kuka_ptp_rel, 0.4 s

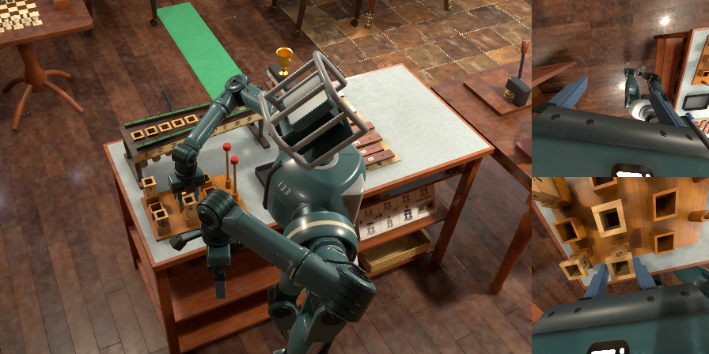R joints 68 62 -89 114 -108 78 126, 389 -274 128, 1 -1 -100, -95 -31 0, 44. L joints 3 126 31 117 -42 99 -141, 292 297 511, 0 0 -100, 0 -100 0, 110. Torso joints 493. Base. Camera 283 1056 1577, -8 -70 -71, -100 9 2

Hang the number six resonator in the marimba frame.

R: PTP_REL {A1 0.60, A2 0.29, A3 0.46, A4 0.60, A5 0.65, A6 0.89, A7 0.04}
R: GRIP(31.1)
